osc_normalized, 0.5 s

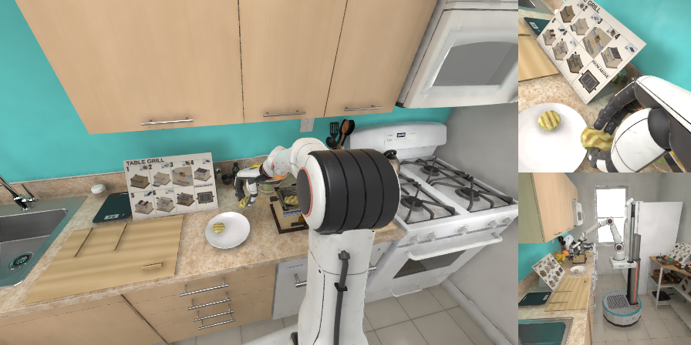R 643 13 168, -2 15 -99, 91 41 5, 31, tips 22 36 176, 34 87 178, 9 89 178, -14 58 88, -30 57 80. Base. Camera 26 131 760, 78 -23 -58, -29 -96 0

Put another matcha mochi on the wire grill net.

[0.044, -0.546, 0.334, -0.039, -0.008, -0.004, 0.77, 0.000, 0.000, 0.000, 0.000, 0.000, 0.000, 0.000, 0.000, 0.000, 0.000, 0.000, 0.000, 0.000, 0.000, 0.000, 0.000, 0.000, 0.000]
